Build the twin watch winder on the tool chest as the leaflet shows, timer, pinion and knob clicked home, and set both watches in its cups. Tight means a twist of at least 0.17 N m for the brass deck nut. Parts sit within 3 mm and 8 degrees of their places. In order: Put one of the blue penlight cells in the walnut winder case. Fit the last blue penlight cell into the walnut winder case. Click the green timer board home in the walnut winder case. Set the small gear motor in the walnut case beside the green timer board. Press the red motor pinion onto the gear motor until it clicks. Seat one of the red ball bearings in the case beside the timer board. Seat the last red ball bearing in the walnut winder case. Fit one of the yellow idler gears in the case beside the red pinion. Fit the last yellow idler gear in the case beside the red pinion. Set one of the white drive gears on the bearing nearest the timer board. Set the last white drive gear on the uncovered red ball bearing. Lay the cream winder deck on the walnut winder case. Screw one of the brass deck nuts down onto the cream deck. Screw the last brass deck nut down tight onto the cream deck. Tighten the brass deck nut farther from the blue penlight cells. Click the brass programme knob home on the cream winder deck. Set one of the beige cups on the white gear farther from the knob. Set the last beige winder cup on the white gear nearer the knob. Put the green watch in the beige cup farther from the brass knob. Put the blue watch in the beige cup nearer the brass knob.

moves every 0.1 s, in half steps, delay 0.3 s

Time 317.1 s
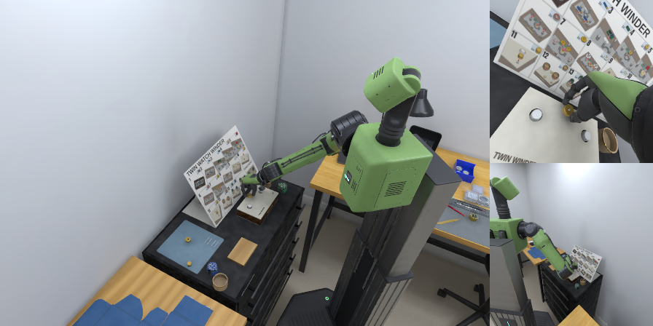C540 R508796544499600502418498557001t501534625i529556625m507545569r490542562e596727555

Rt511508498i495492496
Rt511509497i494491496
Rt512510497i494491496
Rt512511497i494490496
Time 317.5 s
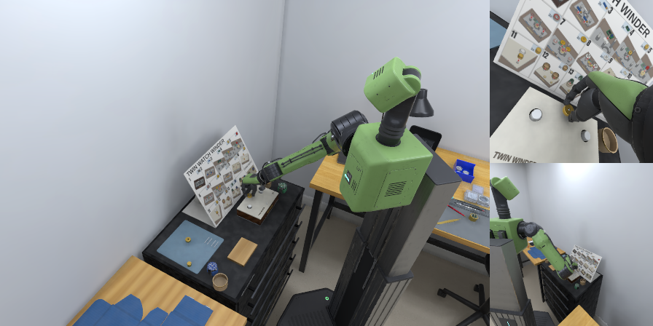C540 R508795544499600502418498557003t504533625i526558626m507545569r490542562e596727555

Rt511512497
Rt510513496i497489496
Rt504500500i497501500
R499500498t502498500i498503500
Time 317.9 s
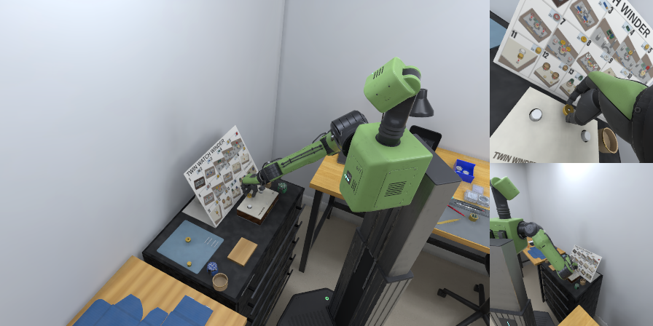C540 R508796544499600502418498557009t511529625i518561626m507545569r490542562e596727555

Rt501496500i499505500
Rt499497499i502504499
Rt494499500i507501500
Rt488503500i512497500
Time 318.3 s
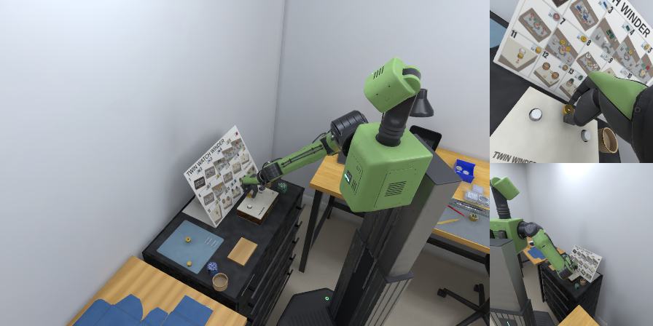C540 R508796544499600502418498557013t514526625i515565626m507545569r490542562e597727555

Rt486507500i513493500
Rt491508500i508493500
Rt500510499i501491499
Rt508512499i495489498
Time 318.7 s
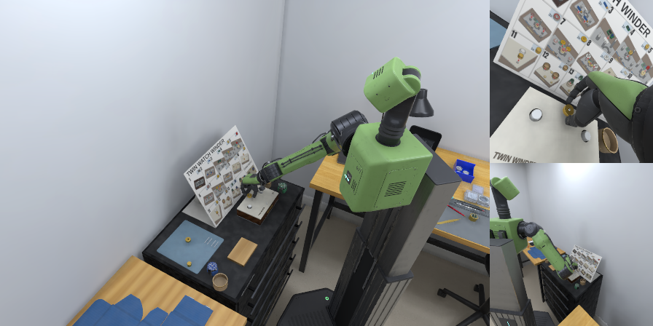C540 R508796544499600502418498557014t505526625i525565626m507545569r490542562e596727555

Rt510513498i493487496
Rt511507499i495491497
Ri495492497
Rt512507499
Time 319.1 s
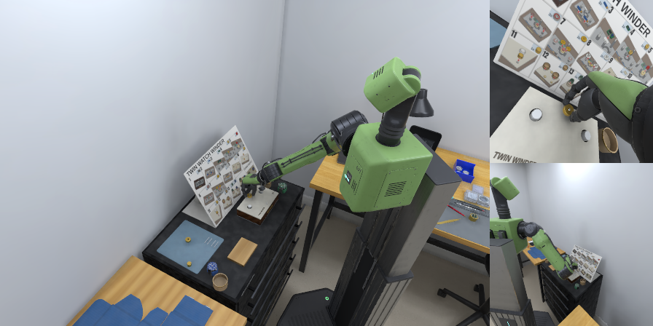C540 R508796544499600502418498557001t501535625i528556626m507545569r490542562e596727555

Ri494492496
Rt512509498i494491496
Rt512510497i494491496
Rt512512496i495490496
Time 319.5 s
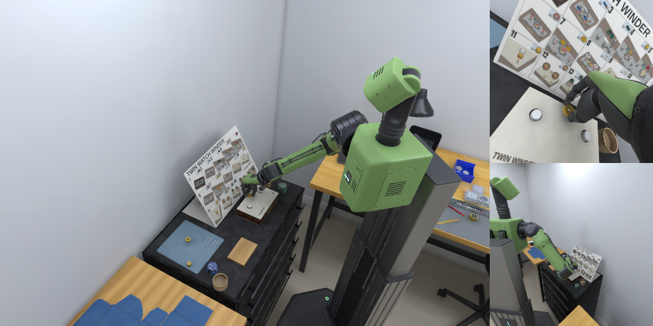C540 R508796544499600502418498557004t505532625i525558626m507545569r490542562e596727555

Ri496489496
Rt509514496
Rt503499500i498502500
Rt501496500i499505500
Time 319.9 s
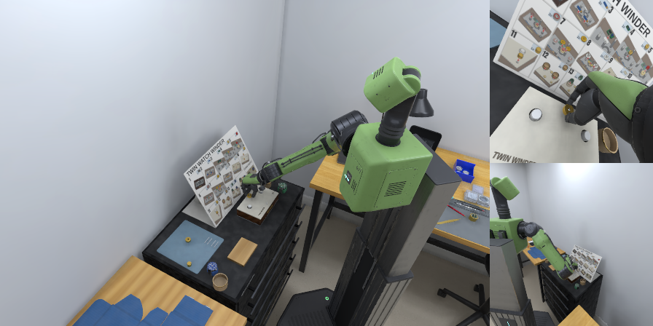C540 R508796544499600502418498557009t512529625i517562626m507545569r490542562e597727555

Ri500505500
Rt496498500i505503500
Rt489502500i510499500
Rt486506500i513495500
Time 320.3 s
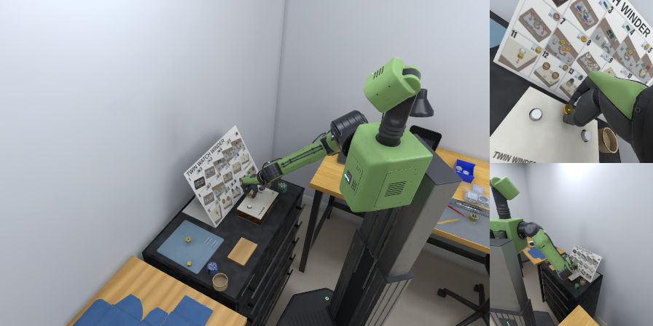C540 R508796544499600502418498557015t515525625i515566626m507545569r490542562e596727555

Rt488507499i511493499
Rt496509499i504492499
Rt505511499i497489498
Rt510512499i493487497
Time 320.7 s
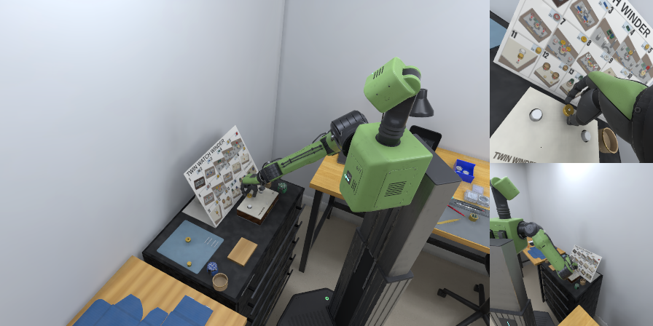C540 R508796544499600502418498557011t502528625i527564626m507545569r490542562e596727555

Rt511508500i494491498
Rt511507499i495492497
Ri495492497
Rt512508498i495492496
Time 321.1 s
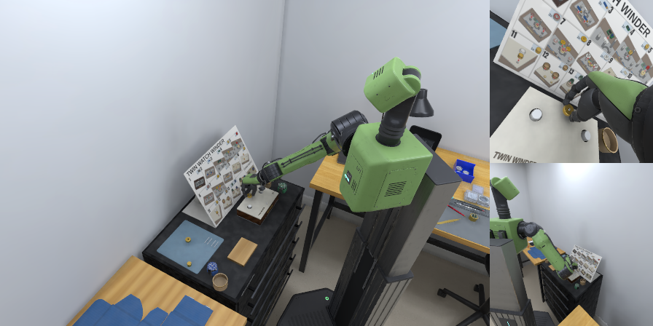C540 R508796544499600502418498557001t502534625i527556626m507545569r490542562e596727555

Ri494491496
Rt512510497i494491496
Rt512511497i495490496
Rt511512496i496489496
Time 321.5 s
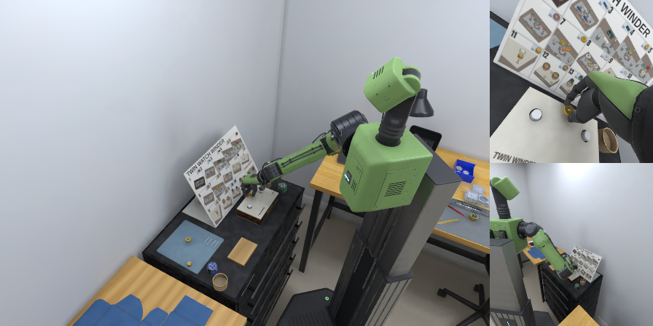C540 R508796544499600502418498557006t505531625i524559626m507545569r490542562e596727555

Rt510513496
Rt504500500i497501500
Rt502497500i498504500
Rt501496500i499505500
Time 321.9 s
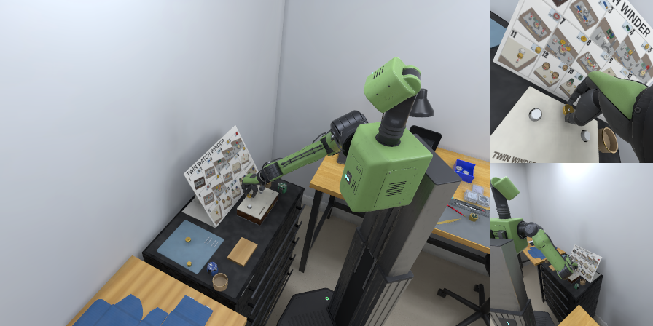C540 R508796544499600502418498557009t513529625i517562626m507545569r490542562e597727555

Rt498497500i503503500
Rt492500500i508501500
Rt487504500i513496500
Rt487507500i513493500
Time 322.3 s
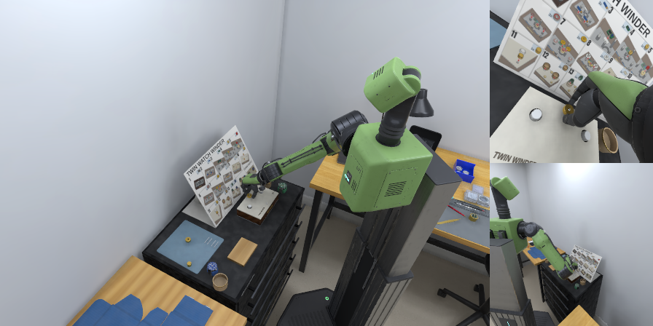C540 R508796544499600502418498557015t514525625i515566626m507545569r490542562e597727555

Rt493508499i507492499
Rt501510499i499491498
Rt508513499i493488497
Rt510512499i493488497
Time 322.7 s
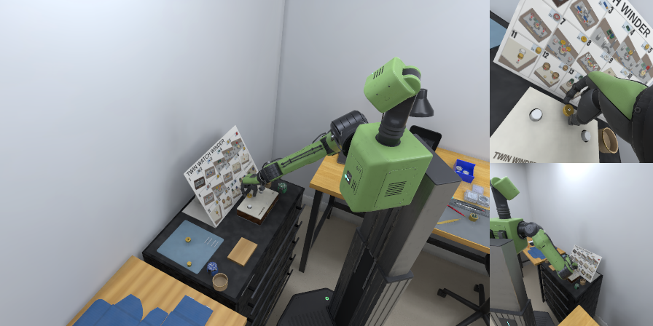C540 R508796544499600502418498557009t500529625i530562626m507545569r490542562e596727555

Rt511507500i495492498
Rt511507499
Rt512507498i495492496
Rt512509498i494492496
